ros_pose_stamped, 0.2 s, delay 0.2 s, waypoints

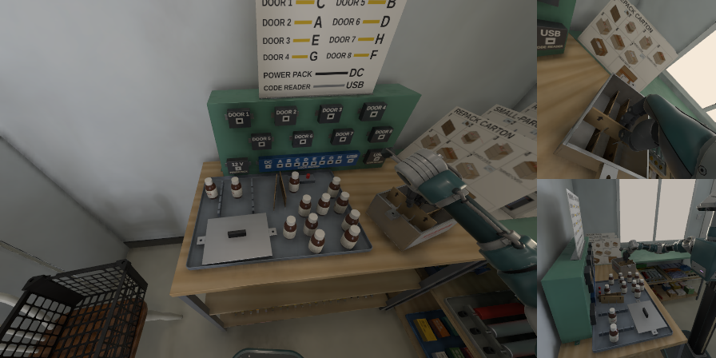R 512 -442 131, 1 -10 -100, 34 -94 10, 0, tips 15 40 124, 24 52 125, 9 52 124, -10 43 56, -22 42 51. Base. Camera 136 -2 580, 73 3 -69, 4 -100 0
pose: {position: {x: 0.5117, y: -0.4424, z: 0.1312}, orientation: {x: 0.984, y: 0.173, z: -0.002, w: 0.049}}
gripper: {position: 0.0000}
thumb: {thumb_x: 0.0151, thumb_y: 0.0399, thumb_z: 0.1237}
index: {index_x: 0.0242, index_y: 0.0525, index_z: 0.1249}
middle: {middle_x: 0.0089, middle_y: 0.0524, middle_z: 0.1245}
ring: {ring_x: -0.0097, ring_y: 0.0432, ring_z: 0.0556}
little: {little_x: -0.0220, little_y: 0.0416, little_z: 0.0509}
base: {forward: 0.0000, left: 0.0000, turn_left: 0.000}

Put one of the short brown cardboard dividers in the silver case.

pose: {position: {x: 0.5117, y: -0.4424, z: 0.1172}, orientation: {x: 0.981, y: 0.187, z: -0.002, w: 0.046}}
thumb: {thumb_x: 0.0162, thumb_y: 0.0588, thumb_z: 0.1157}
index: {index_x: 0.0221, index_y: 0.0451, index_z: 0.1218}
middle: {middle_x: 0.0053, middle_y: 0.0406, middle_z: 0.1176}
ring: {ring_x: -0.0098, ring_y: 0.0434, ring_z: 0.0554}
little: {little_x: -0.0216, little_y: 0.0416, little_z: 0.0509}
base: {forward: -0.0005, left: -0.0005, turn_left: 0.000}
